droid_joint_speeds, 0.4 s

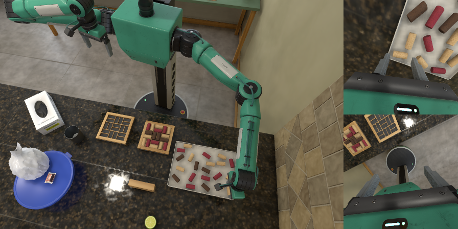R joints 123 34 -75 118 -49 104 -81, 355 -98 435, 0 0 -100, -10 -99 0, 110. L joints 89 61 -102 54 97 -78 -77, 646 664 73, 2 1 -100, -93 -36 -2, 53. Torso joints 707. Base. Camera 886 453 1049, -47 -17 -87, -36 93 0

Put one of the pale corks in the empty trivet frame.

[0.00, 0.00, 0.00, 0.00, 0.00, 0.00, 0.00, 0.00, -0.01, 0.02, 0.01, -0.03, 0.00, 0.00, -0.04, 0.52, 0.000, 0.000, 0.000, 0.000]
